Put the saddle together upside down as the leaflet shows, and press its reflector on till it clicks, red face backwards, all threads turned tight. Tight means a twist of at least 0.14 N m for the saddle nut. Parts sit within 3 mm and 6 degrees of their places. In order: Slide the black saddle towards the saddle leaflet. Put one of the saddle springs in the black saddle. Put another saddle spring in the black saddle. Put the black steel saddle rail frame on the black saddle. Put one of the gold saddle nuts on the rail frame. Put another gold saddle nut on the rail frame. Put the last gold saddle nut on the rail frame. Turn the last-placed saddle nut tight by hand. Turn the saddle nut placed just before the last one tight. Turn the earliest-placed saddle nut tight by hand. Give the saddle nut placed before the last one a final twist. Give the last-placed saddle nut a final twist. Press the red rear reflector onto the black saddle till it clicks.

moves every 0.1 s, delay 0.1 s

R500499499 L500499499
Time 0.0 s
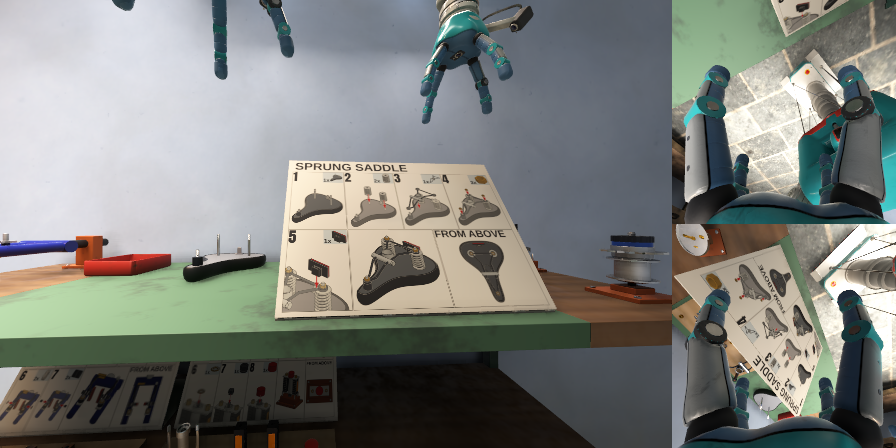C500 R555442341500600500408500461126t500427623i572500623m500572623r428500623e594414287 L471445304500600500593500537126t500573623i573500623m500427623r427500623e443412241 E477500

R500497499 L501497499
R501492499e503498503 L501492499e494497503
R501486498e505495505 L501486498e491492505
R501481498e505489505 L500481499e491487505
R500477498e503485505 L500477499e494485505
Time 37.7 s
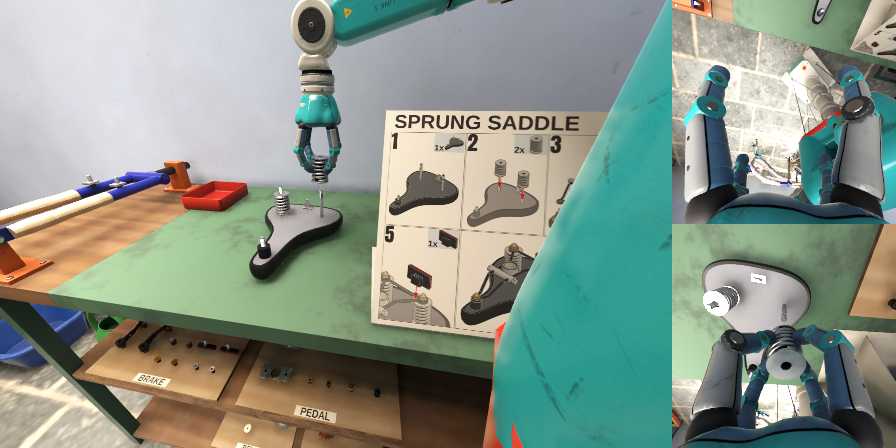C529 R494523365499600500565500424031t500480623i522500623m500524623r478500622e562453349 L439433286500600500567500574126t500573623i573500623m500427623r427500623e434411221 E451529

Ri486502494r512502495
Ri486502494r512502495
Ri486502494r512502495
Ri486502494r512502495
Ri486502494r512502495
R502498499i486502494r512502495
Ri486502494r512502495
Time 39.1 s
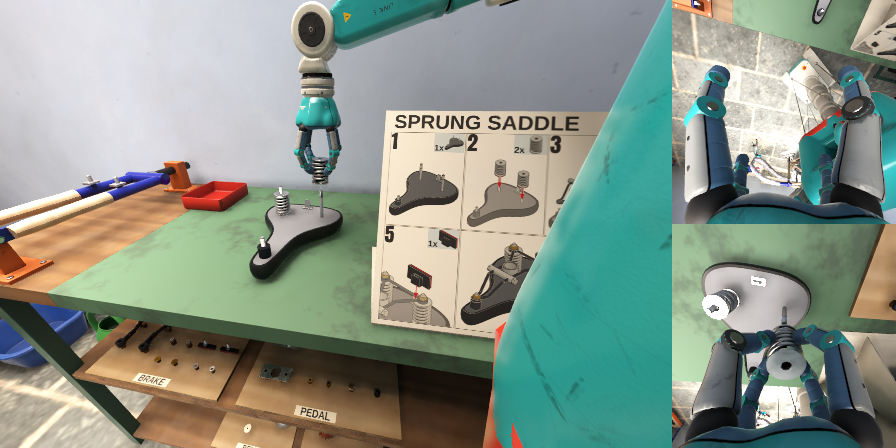C529 R494525367500600500564500423031t500479623i522500623m500524623r478500622e562454350 L439433286500600500567500574126t500573623i573500623m500427623r427500623e434411221 E451529

R501508500i486503494r512503495
R501509499i486503494m501485494r512503495
R501513499i486503494m501485494r512503495
R501517499i486503494m501485494r512503495
R500519499i486503494m501485494r511503496
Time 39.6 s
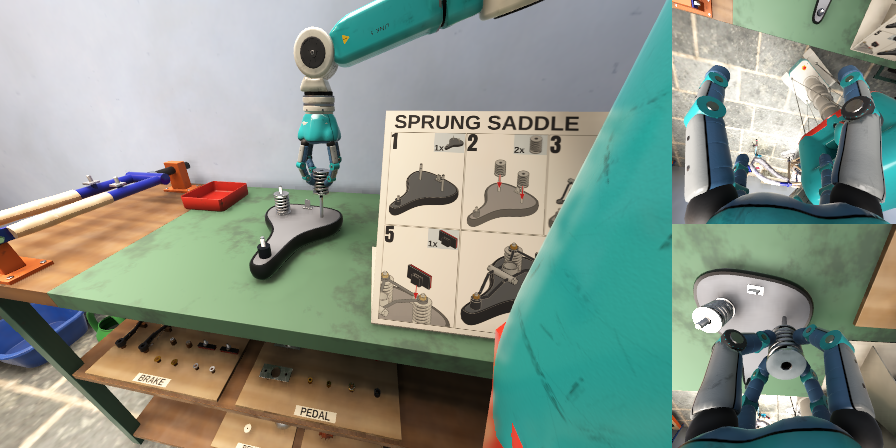C529 R494532369500600500564500423031t500479623i522500623m500524623r478500622e561457350 L439433286500600500567500574126t500573623i573500623m500427623r427500623e434411221 E451529

R501521499i486503494r511503495
R501520499i486503494m501484493r512503495
R501517499i486503494m501484493r512503495
R501513499i487503494m501485494r512503495
R501510499i487503494m501485494r512503495
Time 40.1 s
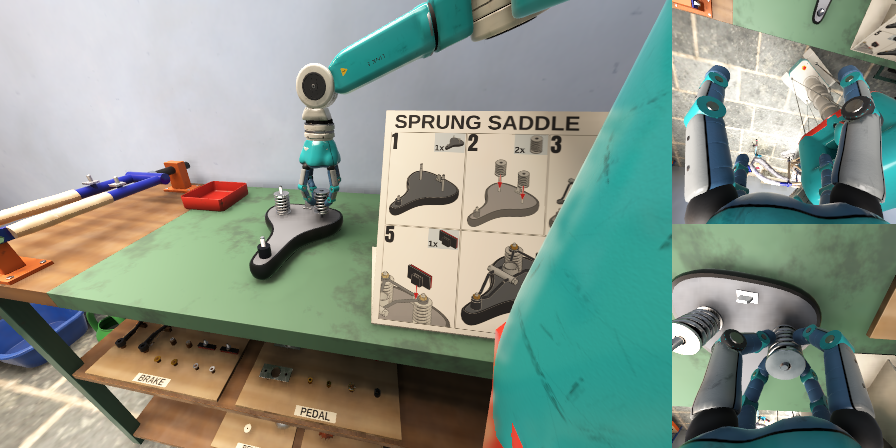C529 R494543369500600500564500423031t500479623i522500623m500524623r478500622e558462351 L439433286500600500567500574126t500573623i573500623m500427623r427500623e434411221 E451529

R501506499i487503494r512503495
Ri487503495r512503495
Ri487503495r512503495
Ri487503495r512503495
Ri487503495r512503495
Rt500504499i493502498m500492498r506502498
Rt500501500i499500500m500499500r501500500
R501498499t500498500i501500500m500501500r499500500
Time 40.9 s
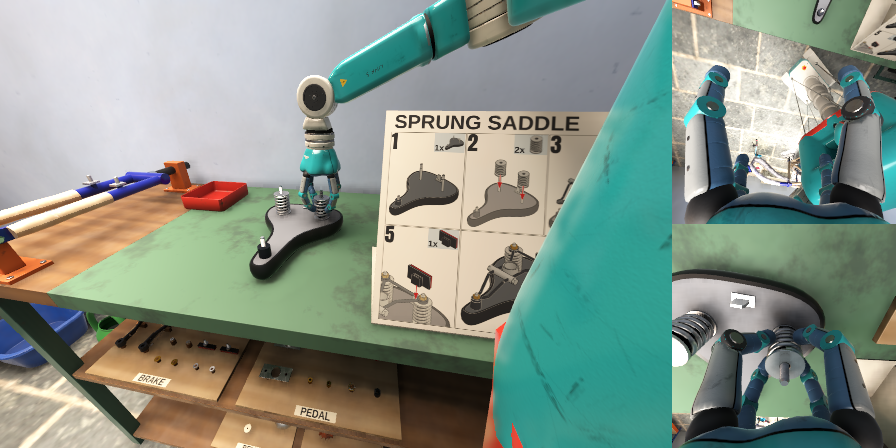C529 R494546369500600500564500423032t500479623i522500623m500524623r477500623e558464351 L439433286500600500567500574126t500573623i573500623m500427623r427500623e434411221 E451529

R501498499t500497500i503500500m500503500r497500500
R501495499t500496500i504500500m500504500r496500500
R501490499t500492500i508500500m500508500r492500500
R501481500500499500500t500493500
R501472501500497500500t500491500i509500500m500507500r492500500e503485499
R508465506500493500500
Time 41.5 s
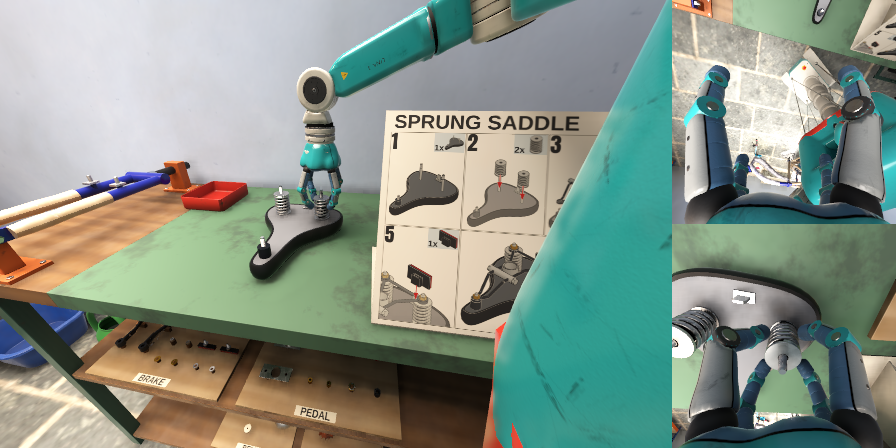C529 R494542368500600500564500424047t500470623i529500623m500531623r470500623e559462351 L439433286500600500567500574126t500573623i573500623m500427623r427500623e434411221 E451529

R521461514500488500500
R537466521500485500500
R549476524500484500500
R556487523501483500500
R558494519501483500500
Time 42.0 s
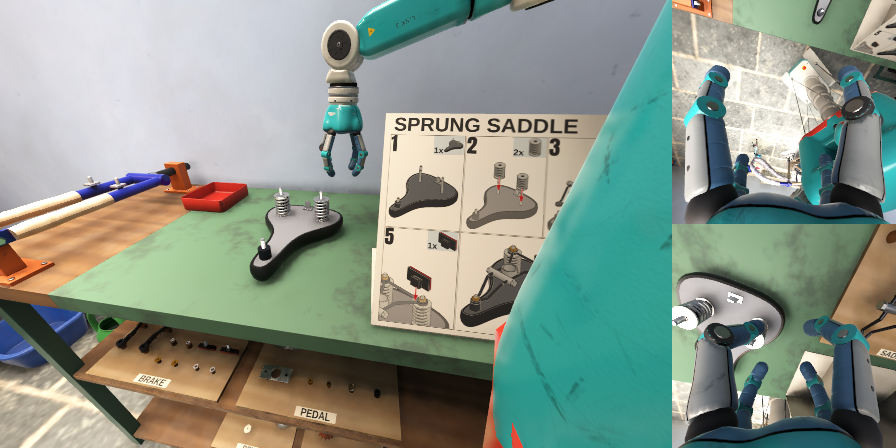C529 R509526377500600500580500440057t500465623i535500623m500535624r465500623e572454348 L439434286500600500567500574126t500573623i573500623m500427623r427500623e433411220 E451529

R560500515500483500500
R560505512500483500500
R556512510500483499500
R549521508500484499500
R536525505500487500500
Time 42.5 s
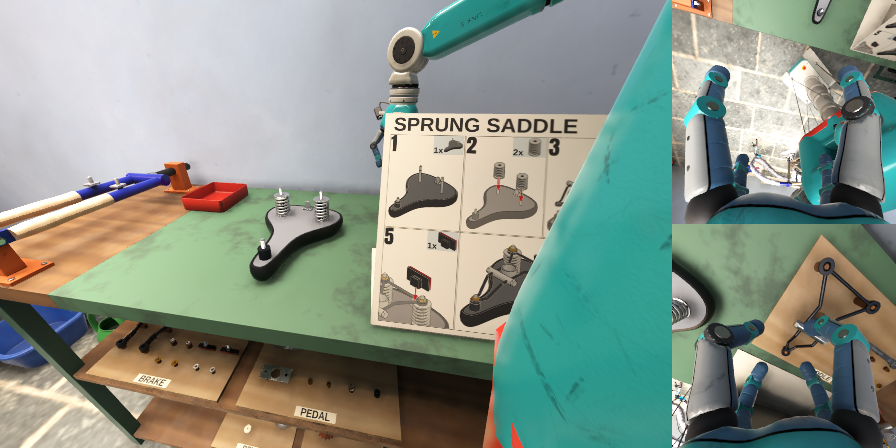C529 R540528385500600500595500468057t500465623i535500623m500535624r465500623e591451340 L439434286500600500567500574126t500573623i573500623m500427623r427500623e433412220 E451529

R519523502500491500500
R508517501501494500500
R502510500
R500504499500499500500
hold
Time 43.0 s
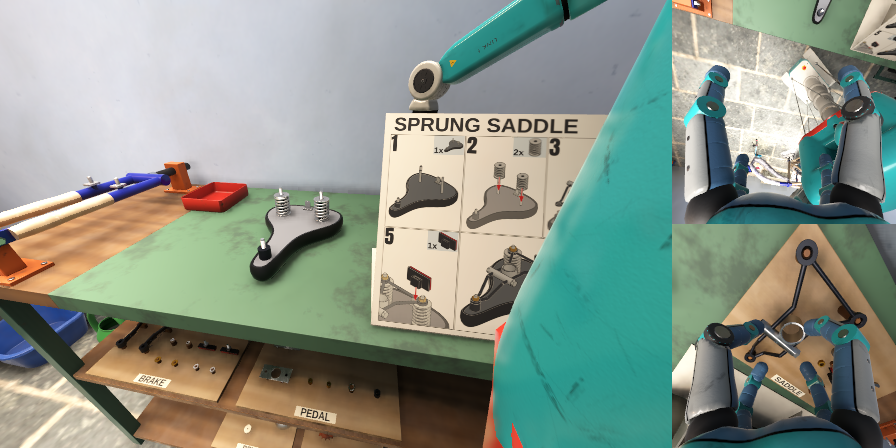C529 R551539386500600500599500483057t500465623i535500623m500535624r465500623e594453338 L439434286500600500567500574126t500573623i573500623m500427623r427500623e433411220 E451529

hold
hold
R502501501t500503499i496500499m500496499r503500499
R504504501t500507499i491500498m500490498r509500499
R504507501t500502500i497500500m500497500r502500500
R503508501i501500501m500502501r499500501
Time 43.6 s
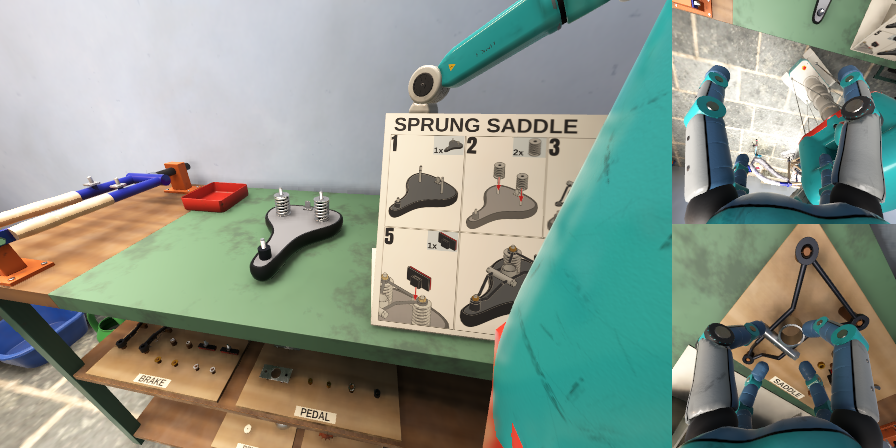C529 R551541386500600500599500484051t500467623i532500623m500532623r467500622e593453339 L439434286500600500567500574126t500573623i573500623m500427623r427500623e433411220 E451529

R502511500m500504501
R501513499
R500511499t500499500
R500508500
R501505500
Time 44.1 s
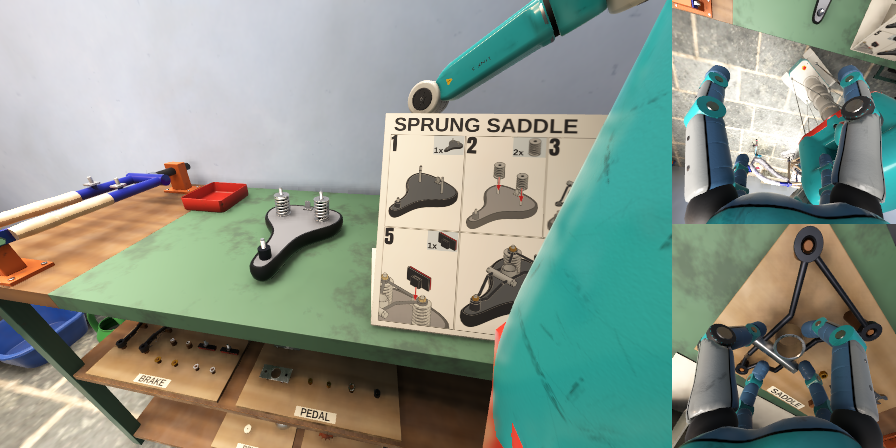C529 R552547387500600500599500484053t500467623i533500623m500533623r467500623e592456340 L439434286500600500567500574126t500573623i573500623m500427623r427500623e433411220 E451529

R501503499
hold
hold
Rt500504500i495500500m500495500r505500500
Rt500505500i494500500m500494500
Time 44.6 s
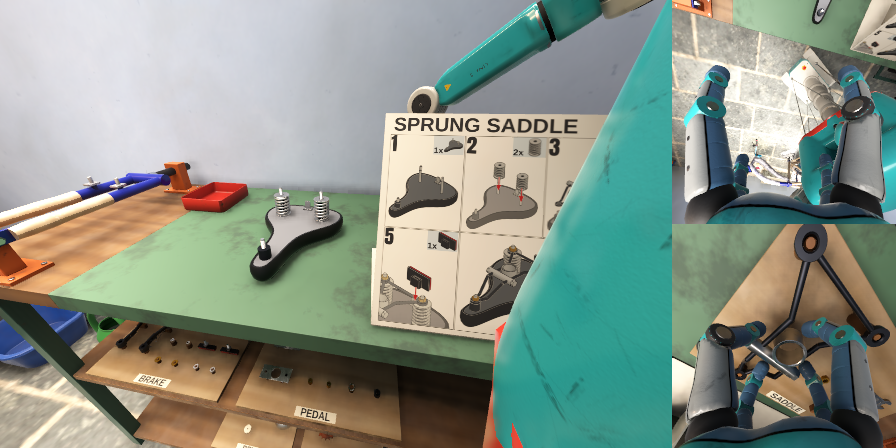C529 R552549387500600500599500483053t500467623i533500623m500533623r467500623e591457341 L439434286500600500567500574126t500573623i573500623m500427623r427500623e433411220 E451529

Rt500505500r506500500
Rt500505500i494500500m500494500r506500500
Rt500505500i499500500m500499500r506500500
Rt500503499i494500498m500495498r505500498
Rt500506498i489500496m500489496r510500496
Rt500506497i487500495m500488496
Rt500507497r510500496
Rt500507497i487500495m500488496r512500496
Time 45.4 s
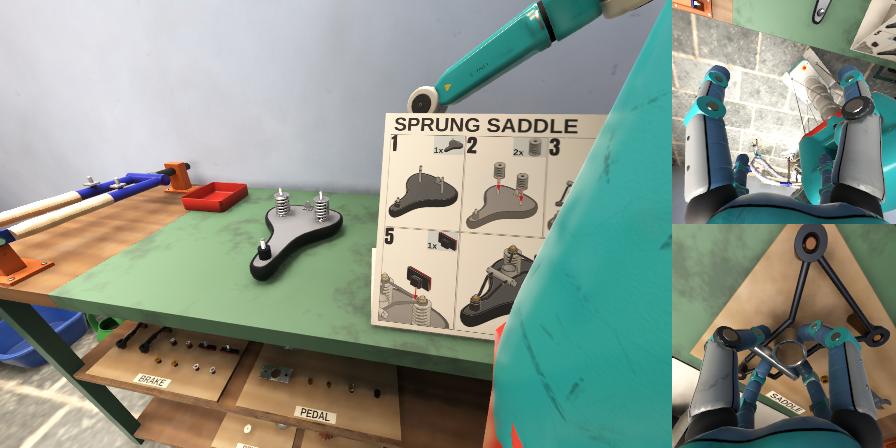C529 R552550387500600500599500483041t500473623i528500623m500527623r473500623e591457341 L439434286500600500567500574126t500573623i573500623m500427623r427500623e433411220 E451529

Rt500508497i486500495m500487495r513500495
Rt500509497i485500495m500486495r514500495
hold
R500497500
R500492500
R500485499
R498473499
R492461499
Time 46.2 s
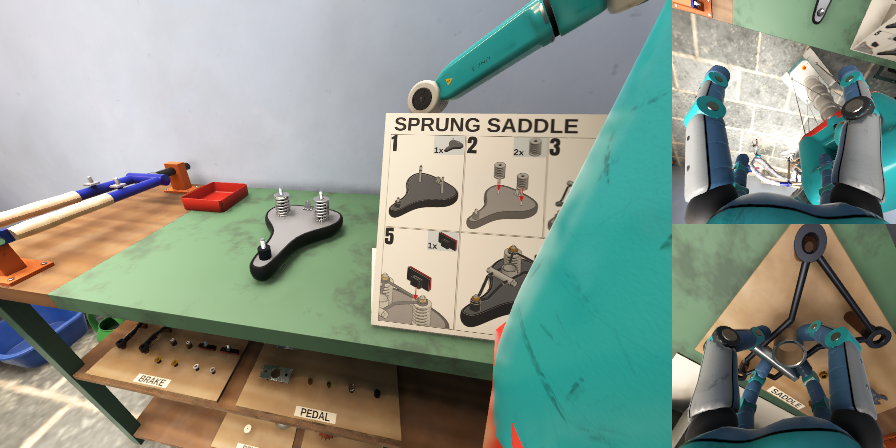C529 R552546387500600500599500483041t500473623i528500623m500527623r473500623e592456340 L439434286500600500567500574126t500573623i573500623m500427623r427500623e433411220 E451529

R475457497500501500500
R459460495500502500500
R445471493500502500500e475498512
R440481491500502500500e466501516
R438489488500502500500e462503516
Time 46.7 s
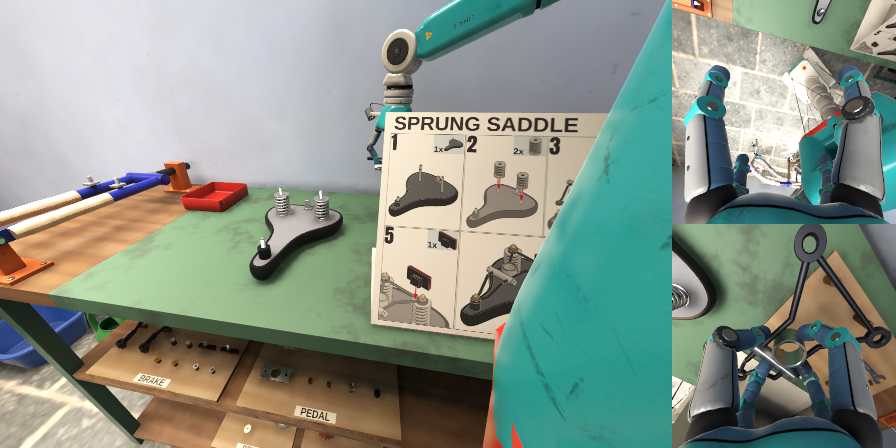C529 R531527385500600500598500481041t500473623i528500623m500527623r473500623e588451341 L439433286500600500567500574126t500573623i573500623m500427623r427500623e433411220 E451529

R439494483500502500500
R440497477500502500500
R442498472
R445498467500501501500
R448498463499502501500
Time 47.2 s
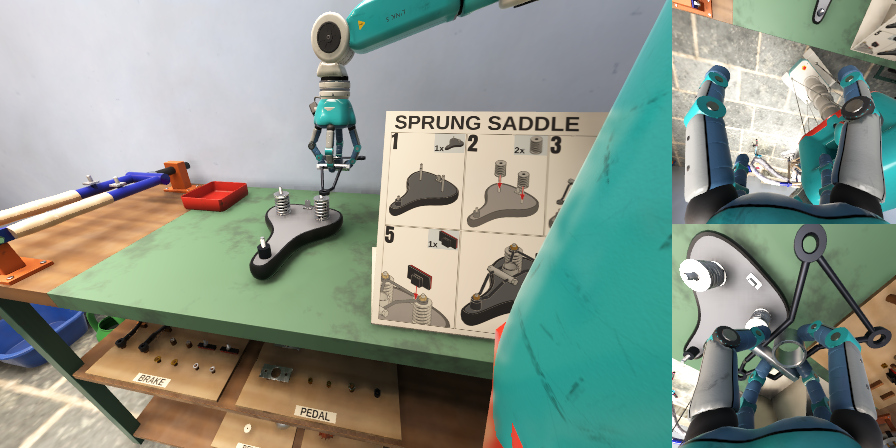C529 R499525373501600501598500478041t500473623i528500623m500527623r473500623e567454349 L439433286500600500567500574126t500573623i573500623m500427623r427500623e434411220 E451529

R453501461
R460504463500502500500
R473509472
R485512483
R495510492
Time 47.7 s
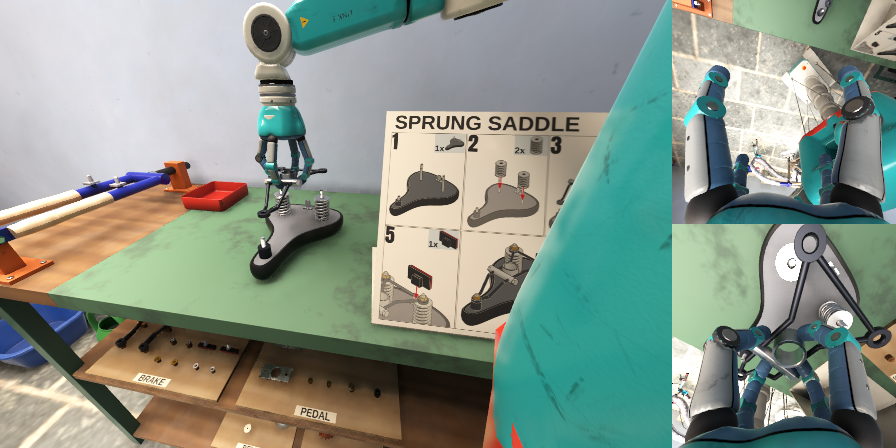C529 R477528356501600500597500475041t500473623i527500623m500527623r473500623e548457350 L439433286500600500567500574126t500573623i573500623m500427623r427500623e434411221 E451529

R499506497e497501500
Re499499500
hold
hold
hold
R502502497500501502500
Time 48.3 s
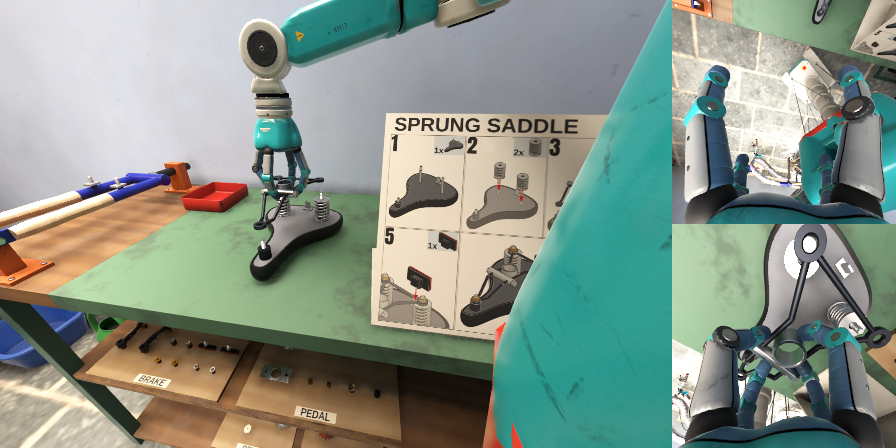C529 R476532355500600500597500475041t500473623i527500623m500527623r473500623e546459350 L439434286500600500567500574126t500573623i573500623m500427623r427500623e433411220 E451529

R504506494500501503500
R504506496
R502505499
R501505499
R500505499
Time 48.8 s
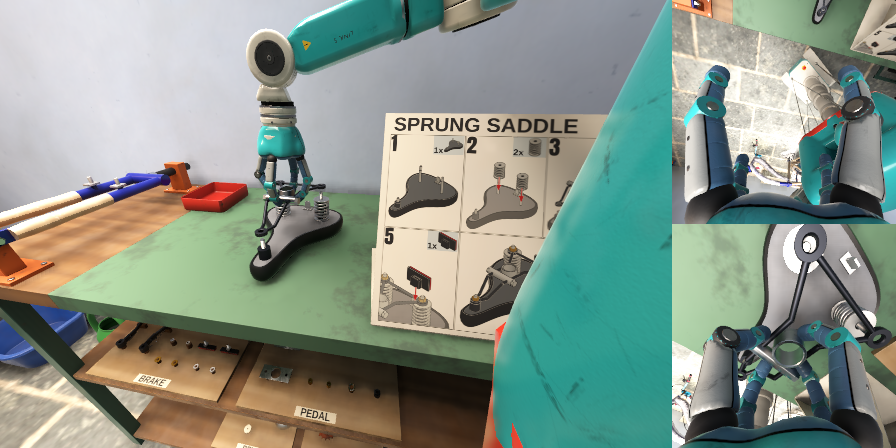C529 R477535354498600500597502474041t500473623i527500623m500527623r473500623e547460351 L439434286500600500567500574126t500573623i573500623m500427623r427500623e433411220 E451529

R500505499
R501505499
R501506499
R501506499
R501505499
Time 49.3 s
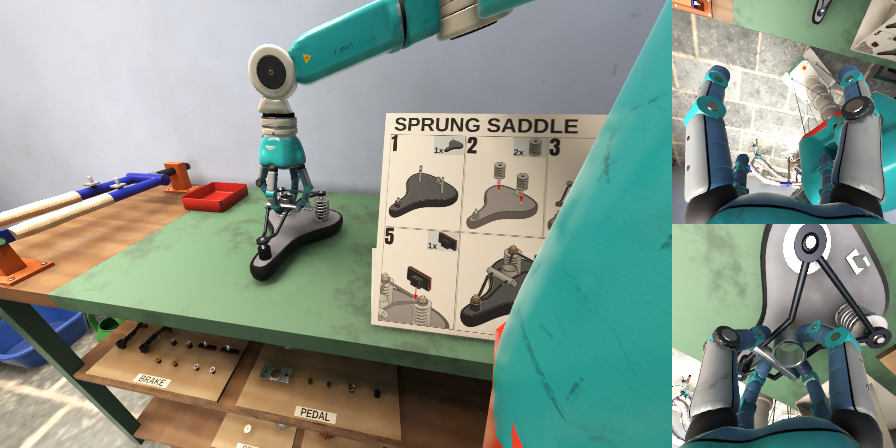C529 R477539354498600500597502474041t500473623i527500623m500527623r473500623e547462351 L439434286500600500567500574126t500573623i573500623m500427623r427500623e433411220 E451529

R501503499
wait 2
Rt500507498i489500497m500490497r510500497
Rt500502499i496500499m500497499r504500499
R500497500t500499500i501500500m500501500r499500500
R500496500t500498500i502500500m500502500r498500500
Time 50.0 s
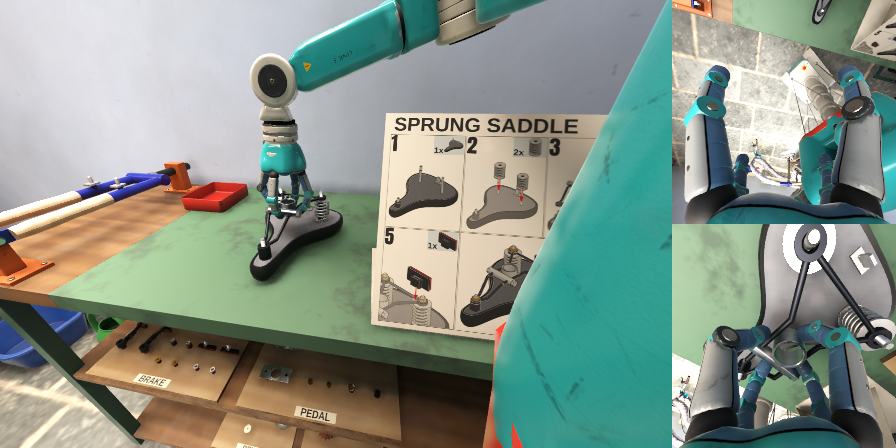C529 R477541354498600500597502474041t500472623i528500623m500527623r472500623e546463351 L439434286500600500567500574126t500573623i573500623m500427623r427500623e433411220 E451529

R500491500t500497500i503500500m500503500r497500500
R501486499t500496500i504500500m500504500r496500500
R501480499t500494500i507500500m500507500r493500500
R501478499500500498500t500495500
R500482499
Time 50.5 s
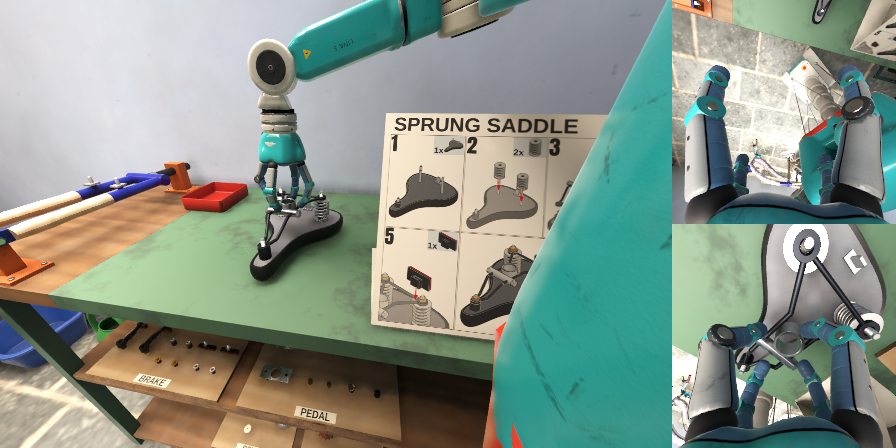C529 R477536354498600500597502474052t500467623i533500624m500532623r467500623e547461351 L439434286500600500567500574126t500573623i573500623m500427623r427500623e433411220 E451529

R500490499
R501496500
R501498500
hold
hold
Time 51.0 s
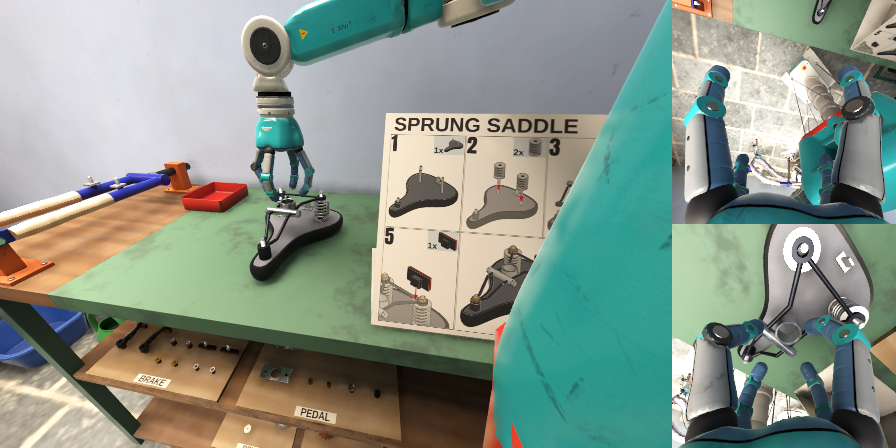C529 R477531354499600500597501474059t500464623i537500624m500536623r464500623e547459350 L439434286500600500567500574126t500573623i573500623m500427623r427500623e433411220 E451529

Rt500498501i503500500m500502500r497500501
Rt500489503i518500502m500510502r486500501
Rt500477503i539500497m500523503r463500498
Rt500472500i549500489m500531500r451500490
Rt500476498i536500488m500527498r456500484
Rt500484497i522500489m500516497r473500486
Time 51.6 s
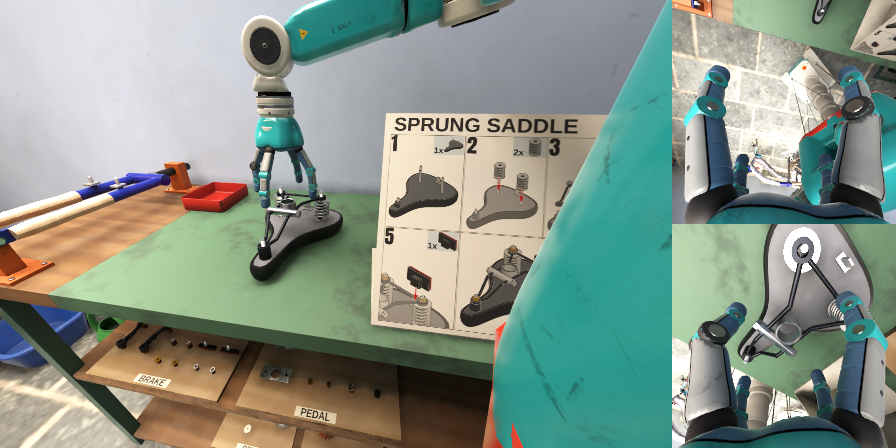C529 R477531354499600500597501474110t500439626i578500620m500562626r423500621e547459350 L439434286500600500567500574126t500573623i573500623m500427623r427500623e433411220 E451529

Ri513500491m500507498r487500491
Rt500497499
Rr498500498
R501495500500502499500t500509500m500492500
R503490501500506499500t500512500i501500499m500488500
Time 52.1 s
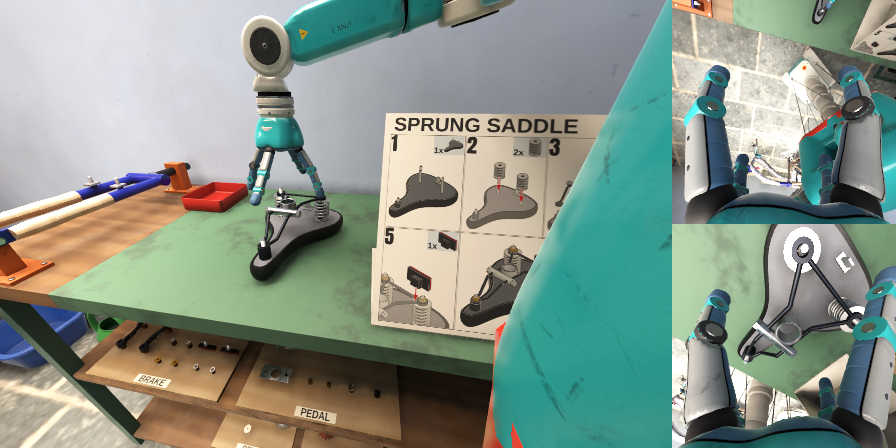C529 R477531354500600500596500474126t500428623i596500609m500572624r404500609e547459350 L439434286500600500567500574126t500573623i573500623m500427623r427500623e433411220 E451529

R511486505500514500500t500511499m500490499
R525485512500524500500t500508499m500491499
R540487518500534500500t500506499m500490499e536487498
R552493523500542500500t500505500m500489500e545486495
R558497524500545500500t500505500m500488500e550490492
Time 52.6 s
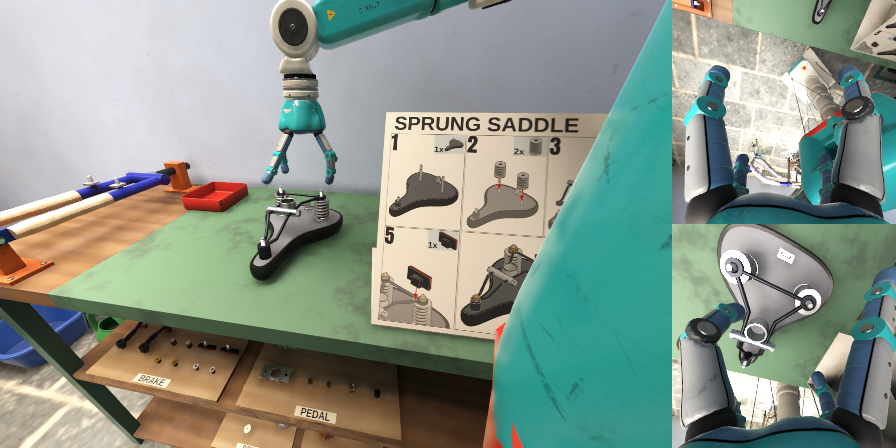C529 R490525360500600500576500435098t500444623i595500610m500555623r406500611e557454350 L439434286500600500567500574126t500573623i573500623m500427623r427500623e433411220 E451529

R560498522500546500500t500506500m500488498
R562498520500546499500t500508500m500488495
R562498519500546499500t500508500m500488491
R562498517500546500500t500508500m500487490
R562498515500546500500t500507498m500488493
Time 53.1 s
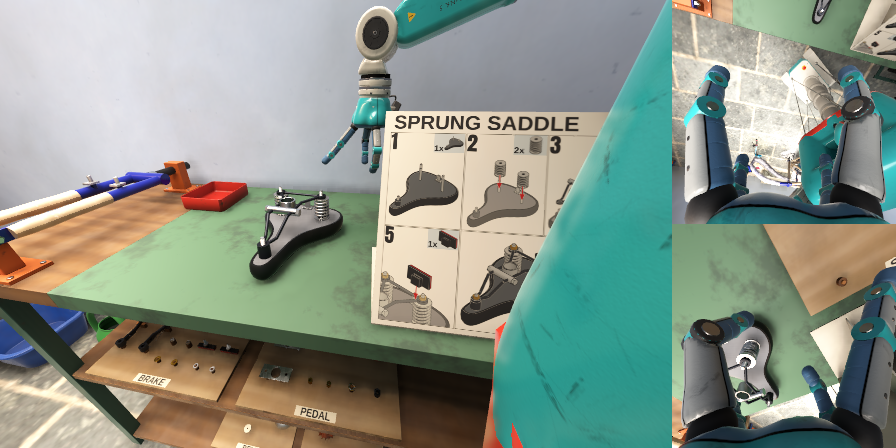C529 R523524372500600500498500400069t500454623i595500610m500536617r406500611e583449343 L439433286500600500567500574126t500573623i573500623m500427623r427500623e433411221 E451529

R563498514500546499500t500509494m500489496
R563498513500546499500t500511491m500490499
R563498512500547500500t500512490m500494499
R564498511500546500500t500510494m500494500
R564498510500546500500t500507497m500495500
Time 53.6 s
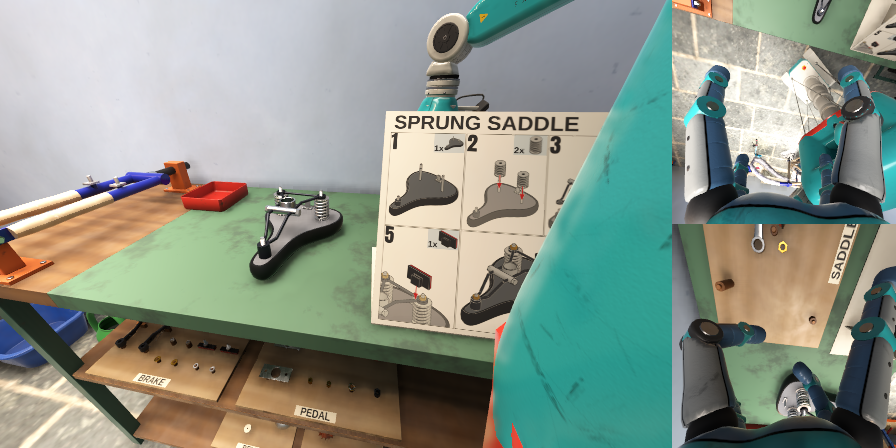C529 R558524378500600500421500439039t500470613i595500610m500522611r406500611e602445330 L439433286500600500567500574126t500573623i573500623m500427623r427500623e433411221 E451529

R563498511500546500500t500506499
R563499511500546499500t500505500e513499486
R563501512501546499500t500505500
R562505512501546500500t500502499m500498498r498500498
R563509512500546500500t500504498i499500500m500495497r500500499
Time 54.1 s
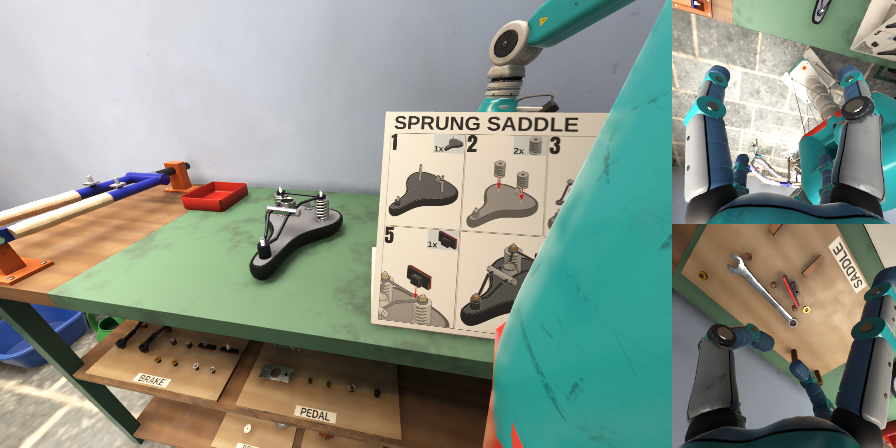C529 R592525385500600500402500522026t500479611i595500610m500518611r406500610e611443321 L439433286500600500567500574126t500573623i573500623m500427623r427500623e433411221 E451529

R559515514500546500500t500500499i501500499m500499500r498500498
R556522515500546499500t500502499i501500499m500498499r498500498
R550531514501544499500t500502501m500503501r498500498
R540539512501542499500i503500497m500503501r498500498
R527538508501536499500t500501501r498500498
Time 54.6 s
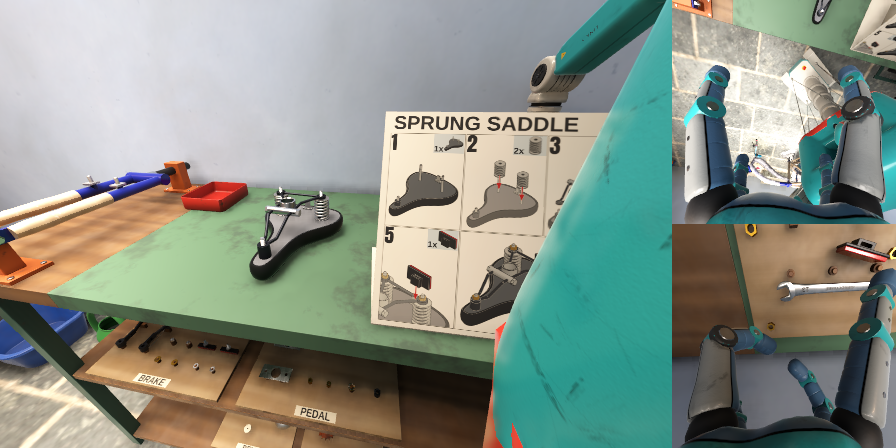C529 R622538392500600499454501589021t500482610i593500611m500516610r408500612e605449329 L439433286500600500567500574126t500573623i573500623m500427623r427500623e433411221 E451529

R513531504501526500500r498500498
R505521501501517500500r498500498
R502511500501509500500
R501504500501504500500
Rr496500497
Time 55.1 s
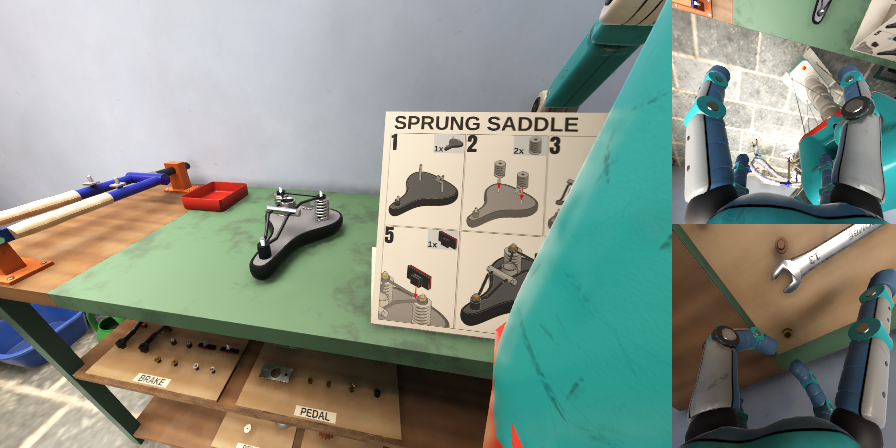C529 R628551394501600500490500599023t500482611i593500611m500518611r410500614e598463338 L439433286500600500567500574126t500573623i573500623m500427623r427500623e433411221 E451529

hold
hold
Rr497500497
R499503500500499500500t500501499m500498499r497500497
R497510500500497501500t500504498i502500499m500494497r499500499
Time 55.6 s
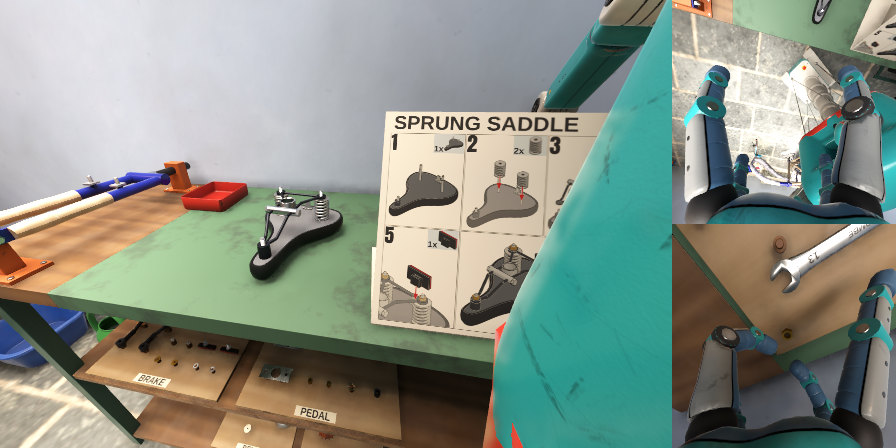C529 R628551394501600500490500600023t500482611i593500611m500518611r407500611e598463338 L439433286500600500567500574126t500573623i573500623m500427623r427500623e433411221 E451529

R497515500t500501499i503500497m500498499r497500497
R500516500500499500500t500504498i501500499m500494497r498500499
R500514500t500499502i502500498m500502502r498500498
R500511499t500499502r497500497
R500507499
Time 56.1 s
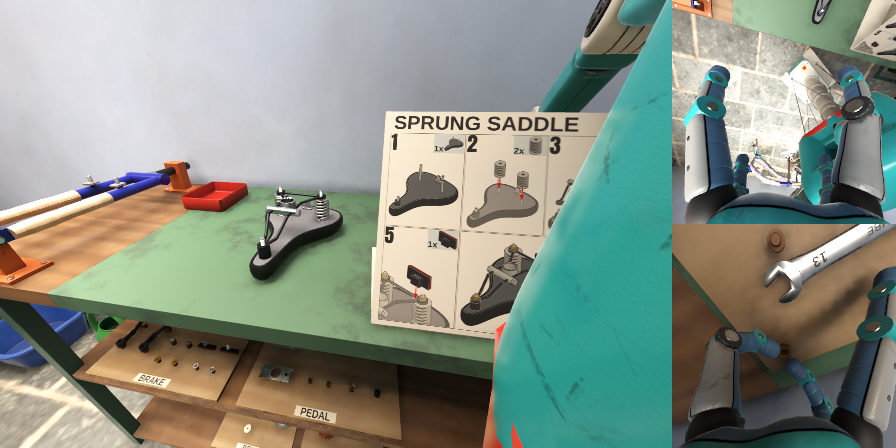C529 R627559394500600500487500599016t500485610i595500609m500514610r406500611e596470339 L439433286500600500567500574126t500573623i573500623m500427623r427500623e433411221 E451529

R501504499
R501501500
hold
hold
Rt500504500m500496500
Rt500505500m500495500
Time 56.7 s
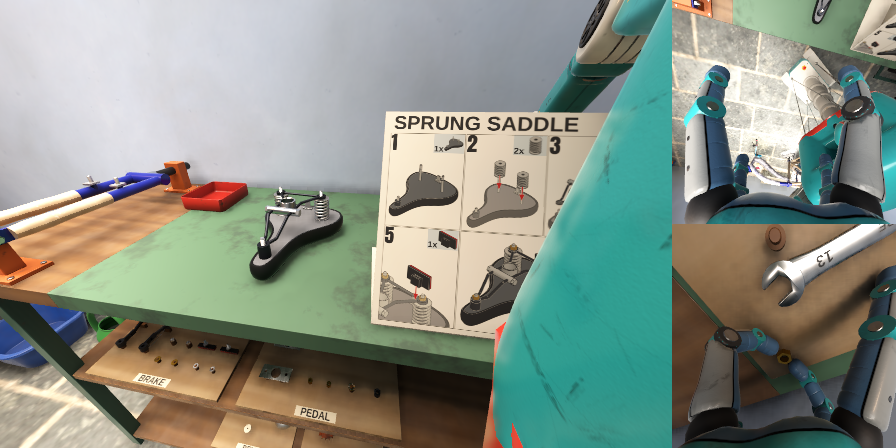C529 R627561394500600500487500599019t500484611i596500609m500516611r404500609e596472339 L439433286500600500567500574126t500573623i573500623m500427623r427500623e433411221 E451529

Rt500505500m500495500
Rt500505500m500495500
Rt500500499m500499499
Rt500503497i498500502m500494496r501500501
Rt500506495i495500504m500490492r504500504
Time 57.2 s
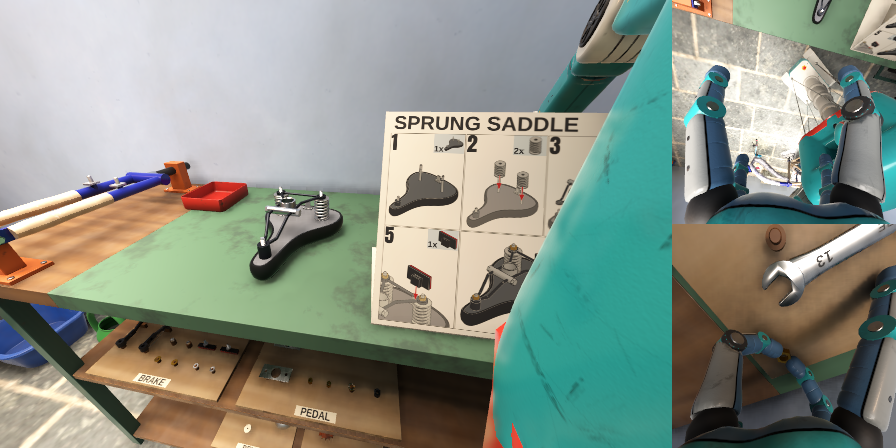C529 R627561394500600500487500599011t500488612i596500609m500512612r404500609e596472339 L439433286500600500567500574126t500573623i573500623m500427623r427500623e433411221 E451529

Rt500508494m500488491r505500504
Ri495500504r505500504
Ri495500504m500488492r505500504
Ri495500504r505500504
Ri495500504r506500504
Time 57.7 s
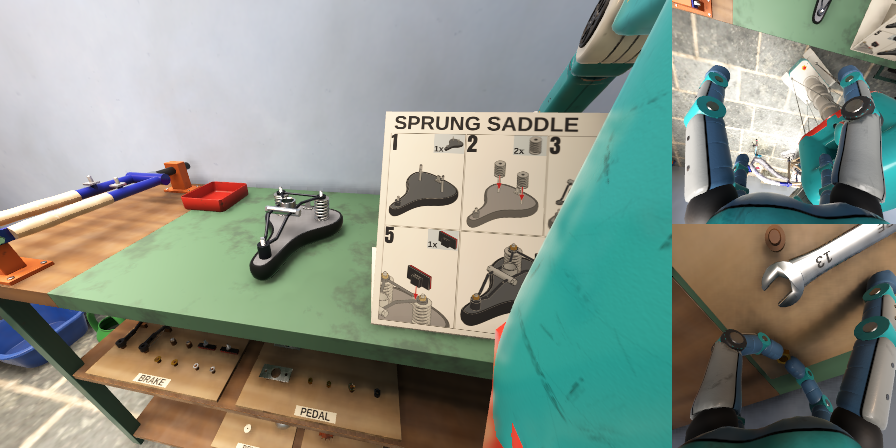C529 R627561394500600500487500599009t500489610i592500612m500511610r410500614e596472339 L439433286500600500567500574126t500573623i573500623m500427623r427500623e433411221 E451529

Ri495500504r506500504
hold
R501494500i495500504r505500503
R500487500500499499500
R498475500500494499500i495500503
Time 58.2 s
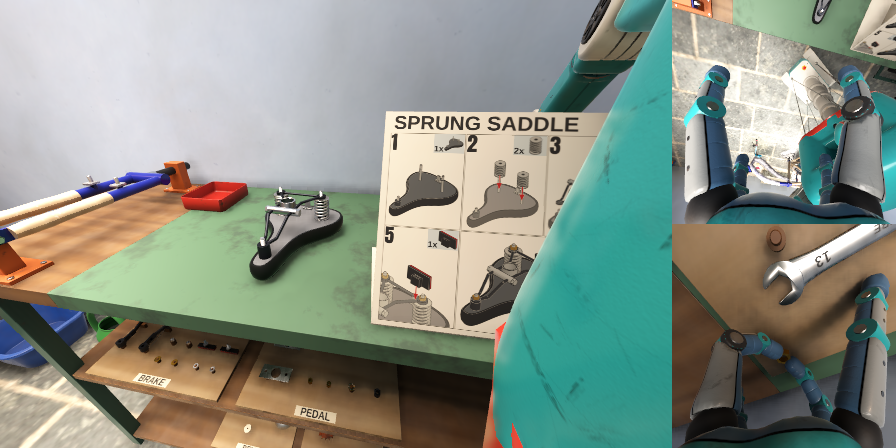C529 R627560394500600500487500599008t500489610i588500615m500511610r418500619e596471339 L439433286500600500567500574126t500573623i573500623m500427623r427500623e433411221 E451529

R495463499500487500500
R486453496499478500500r502500501
R474449492499472500500i496500502
R461455490500469501500i495500503r502500501
R452463489500468500500
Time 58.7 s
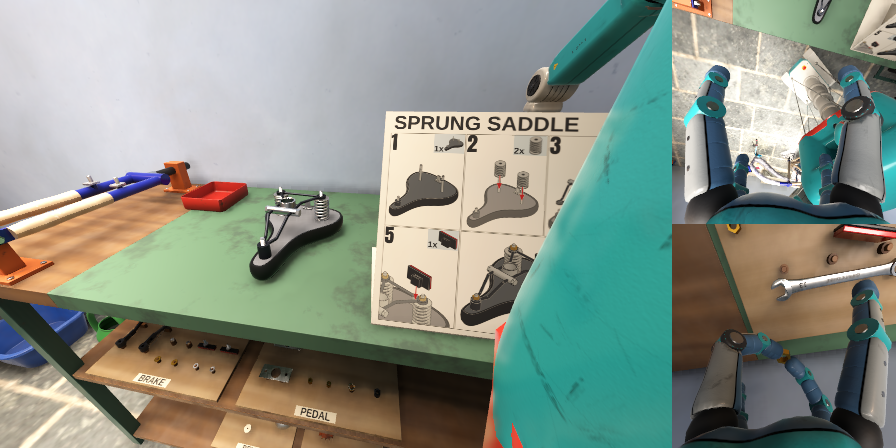C529 R618538392500600500453500588008t500489610i582500619m500511610r421500620e603451332 L439433286500600500567500574126t500573623i573500623m500427623r427500623e433411221 E451529

R446472491500468500500
R442480492499468500500
R439486492499468500500
R438490493499469500500
R438494494500469500500
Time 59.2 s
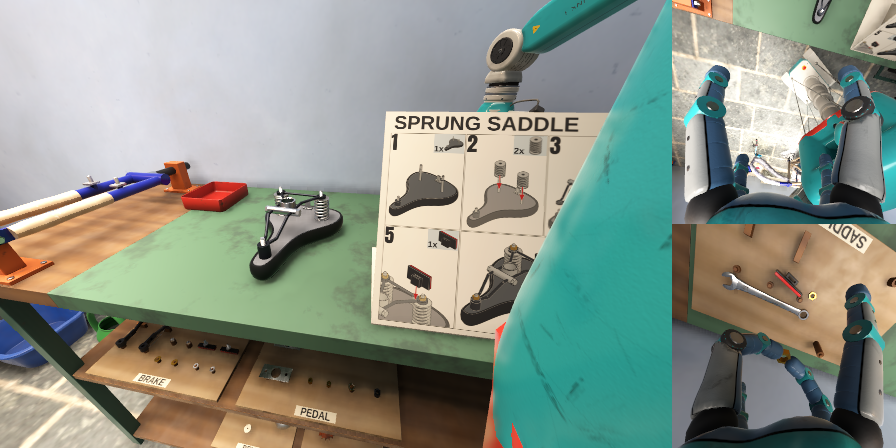C529 R587526387500600500410500545008t500489610i579500621m500511610r421500621e608444324 L439433286500600500567500574126t500573623i573500623m500427623r427500623e433411221 E451529

R437497494500468501500
R437498493499468501500
R438499493499469500500
R438500492500469500500
R438500490500469501500
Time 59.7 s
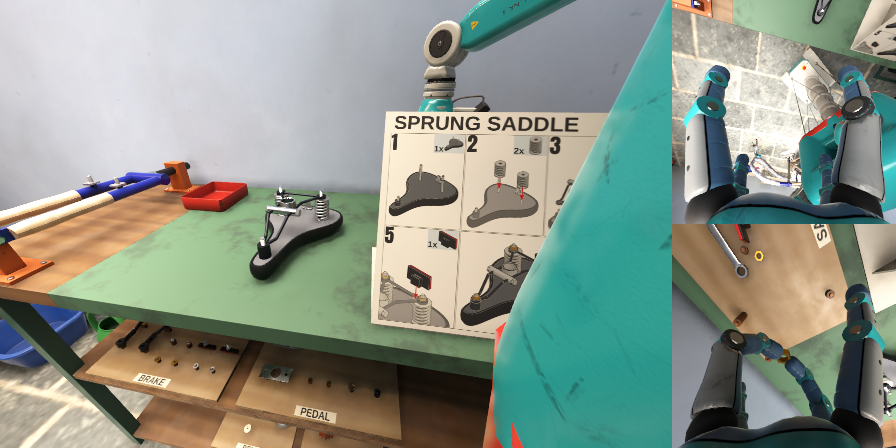C529 R553525384501600500401500486008t500489610i579500621m500511610r421500621e600447333 L439433286500600500567500574126t500573623i573500623m500427623r427500623e433411221 E451529

R438499487500468501500
R439499485500468500500e465504519
R441499482500469500500
R441499479500469501500
R443500474500469501500
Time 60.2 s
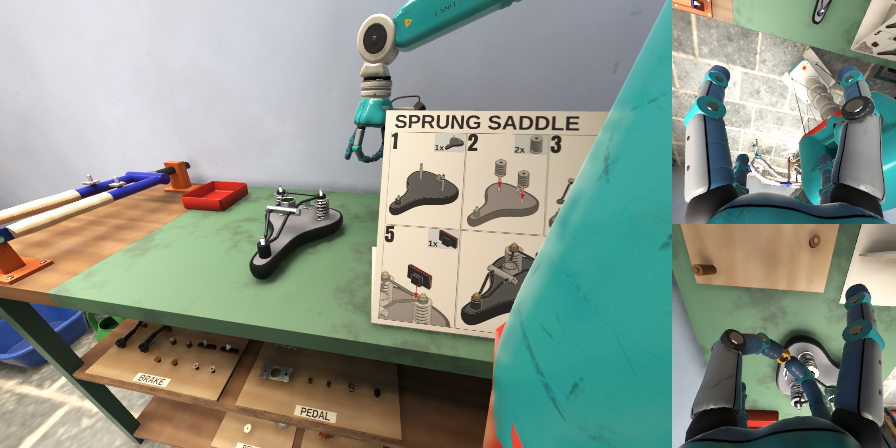C529 R519525377500600500427500432008t500489610i579500621m500511610r421500621e582449344 L439433286500600500567500574126t500573623i573500623m500427623r427500623e434411221 E451529

R445499470500470500500
R448498465500477500500
R451499461499486501500
R455499457e462499503
R458499453500499500500
